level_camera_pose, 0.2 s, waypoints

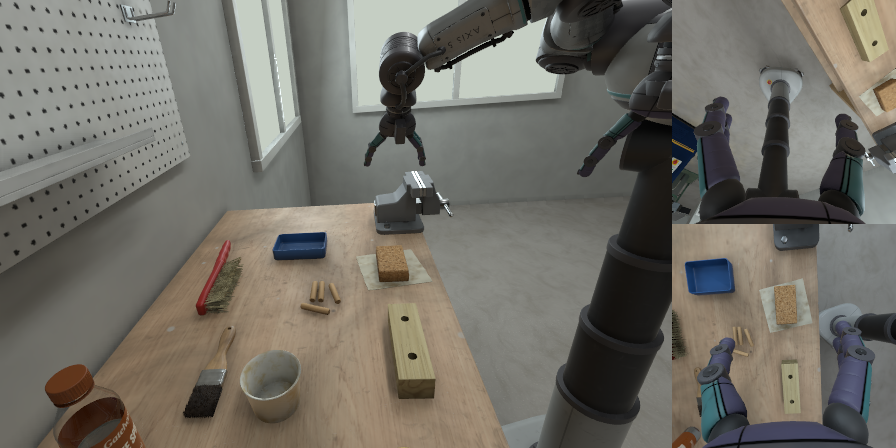R 91 168 591, 1 90 44, 100 0 -3, 83, tips 0 -48 96, 8 47 97, -8 47 97. L 296 127 324, 0 100 0, -68 0 74, 83, tips 0 50 96, 8 -49 97, -8 -49 97. Camera 1321, -3 43 90, 100 7 0
R523542398501590544600500497083t500500500i500500500m500500500 L574532331500600500432500574083t500500500i500500500m500500500

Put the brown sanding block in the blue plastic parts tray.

R523551398501590544600500497083t500500501 L574541331
